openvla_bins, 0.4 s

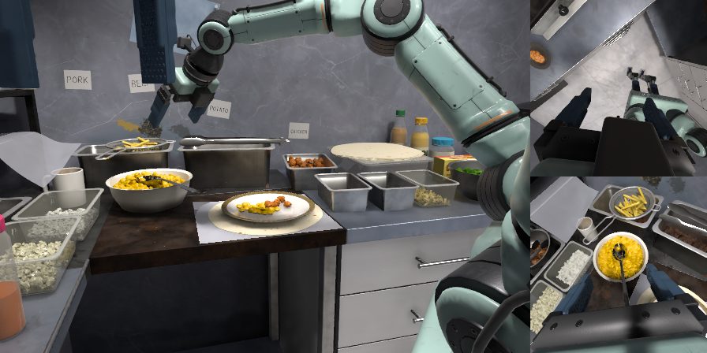R -196 -129 847, -50 60 63, 66 -20 72, 94. L -111 -73 257, 1 97 25, 53 -22 82, 94. Camera 1214, -2 -97 -25

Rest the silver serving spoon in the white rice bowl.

done
